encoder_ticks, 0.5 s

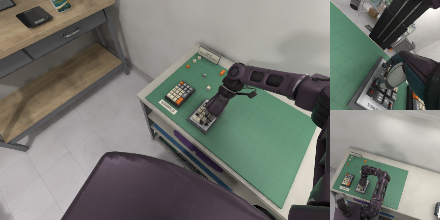R joints 85 19 -119 75 130 -76 -123, 421 -56 47, 0 0 -100, -96 27 0, 26, tips 12 13 104, 12 66 105, 6 37 61, -9 35 53, -18 34 47. Torso joints 735. Base. Camera 109 25 587, 42 20 -89, 42 -91 0
3017,2268,693,2905,3524,1188,653,26,12,13,104,12,66,105,6,37,61,-9,35,53,-18,34,47,735,0,0,2048

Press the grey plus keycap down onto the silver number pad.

3052,2272,693,2922,3489,1205,678,26,12,13,104,12,66,105,6,37,63,-9,34,55,-18,34,48,735,0,0,2048
